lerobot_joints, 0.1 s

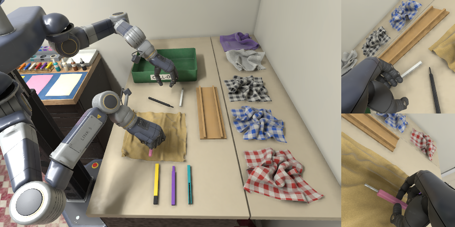R joints 50 72 -83 116 42 -89 65, 479 -170 33, 0 0 -100, 99 -10 0, 1, tips 17 35 106, 19 56 109, 7 45 63, -10 43 56, -22 41 51. L joints 46 88 -82 107 61 -76 55, 514 137 77, -1 0 -100, -99 14 1, 31, tips 15 -24 125, 21 -69 125, 4 -70 125, -12 -70 121, -28 -72 109. Torso joints 563. Base. Camera 602 -637 641, -7 71 -70, 100 4 -7
{"right_j1.pos": 49.9, "right_j2.pos": 72.1, "right_j3.pos": -82.5, "right_j4.pos": 115.9, "right_j5.pos": 42.4, "right_j6.pos": -89.3, "right_j7.pos": 65.0, "right_grip.pos": 1, "right_thumb_x.pos": 17.2, "right_thumb_y.pos": 34.7, "right_thumb_z.pos": 106.4, "right_index_x.pos": 19.1, "right_index_y.pos": 56.1, "right_index_z.pos": 108.8, "right_middle_x.pos": 6.6, "right_middle_y.pos": 44.8, "right_middle_z.pos": 63.0, "right_ring_x.pos": -10.1, "right_ring_y.pos": 43.2, "right_ring_z.pos": 55.8, "right_little_x.pos": -21.9, "right_little_y.pos": 41.3, "right_little_z.pos": 50.7, "left_j1.pos": 45.5, "left_j2.pos": 88.1, "left_j3.pos": -82.3, "left_j4.pos": 106.7, "left_j5.pos": 60.8, "left_j6.pos": -75.7, "left_j7.pos": 54.5, "left_grip.pos": 32, "left_thumb_x.pos": 14.8, "left_thumb_y.pos": -23.9, "left_thumb_z.pos": 124.5, "left_index_x.pos": 21.0, "left_index_y.pos": -69.2, "left_index_z.pos": 125.4, "left_middle_x.pos": 4.0, "left_middle_y.pos": -69.6, "left_middle_z.pos": 125.4, "left_ring_x.pos": -12.4, "left_ring_y.pos": -70.1, "left_ring_z.pos": 121.2, "left_little_x.pos": -27.7, "left_little_y.pos": -71.7, "left_little_z.pos": 109.3, "t1.pos": 562.5, "forward.pos": 0.0, "left.pos": 0.0, "turn_left.pos": 0.0}

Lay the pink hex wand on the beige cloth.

{"right_j1.pos": 41.9, "right_j2.pos": 71.8, "right_j3.pos": -82.1, "right_j4.pos": 112.9, "right_j5.pos": 40.0, "right_j6.pos": -92.9, "right_j7.pos": 70.4, "right_grip.pos": 0, "right_thumb_x.pos": 18.3, "right_thumb_y.pos": 44.3, "right_thumb_z.pos": 102.0, "right_index_x.pos": 20.6, "right_index_y.pos": 46.2, "right_index_z.pos": 103.0, "right_middle_x.pos": 6.6, "right_middle_y.pos": 44.9, "right_middle_z.pos": 63.2, "right_ring_x.pos": -10.2, "right_ring_y.pos": 43.4, "right_ring_z.pos": 55.7, "right_little_x.pos": -21.5, "right_little_y.pos": 41.3, "right_little_z.pos": 50.7, "left_j1.pos": 45.5, "left_j2.pos": 88.1, "left_j3.pos": -82.3, "left_j4.pos": 106.8, "left_j5.pos": 60.8, "left_j6.pos": -75.7, "left_j7.pos": 54.6, "left_grip.pos": 32, "left_thumb_x.pos": 15.0, "left_thumb_y.pos": -23.6, "left_thumb_z.pos": 124.2, "left_index_x.pos": 20.9, "left_index_y.pos": -69.7, "left_index_z.pos": 125.4, "left_middle_x.pos": 4.0, "left_middle_y.pos": -70.0, "left_middle_z.pos": 125.4, "left_ring_x.pos": -12.4, "left_ring_y.pos": -70.1, "left_ring_z.pos": 121.2, "left_little_x.pos": -27.5, "left_little_y.pos": -71.5, "left_little_z.pos": 109.3, "t1.pos": 562.5, "forward.pos": 0.0, "left.pos": 0.0, "turn_left.pos": 0.0}
